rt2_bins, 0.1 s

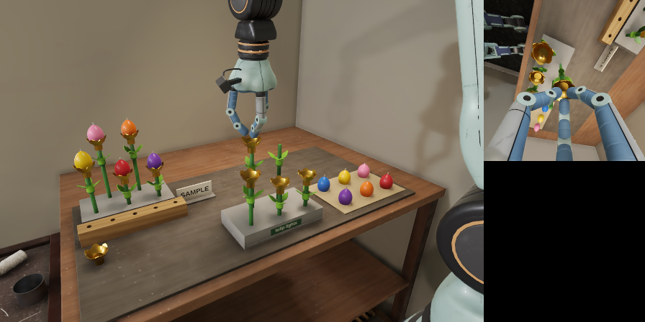R 405 -95 245, 8 -4 -100, 87 -49 9, 10, tips 0 -13 146, 11 6 146, -12 7 146. Base. Camera 31 407 452, 57 -71 -41, -79 -62 -2

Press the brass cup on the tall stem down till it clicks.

0 128 128 125 128 128 128 255 128 131 127 124 126 126 132 126 126 128 128 128
